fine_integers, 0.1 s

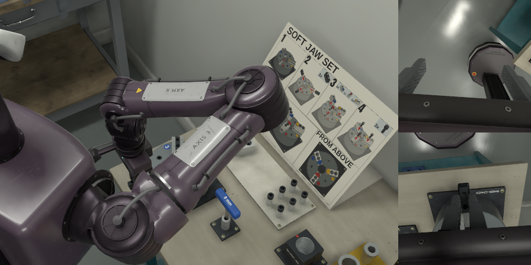R 310 -38 976, 0 0 -100, 46 89 0, 11. L 496 346 1214, 0 0 -100, 0 -100 0, 110. Base. Camera -190 -500 1973, 55 31 -78, 51 -86 1
30983,-3767,97606,7455,30509,-25,1080,49554,34625,121370,31408,-11,-33,11000,0,0,0

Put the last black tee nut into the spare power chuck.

31019,-3723,96552,7432,30507,-7,0,49522,34674,121360,31410,-8,-9,11000,2,6,3
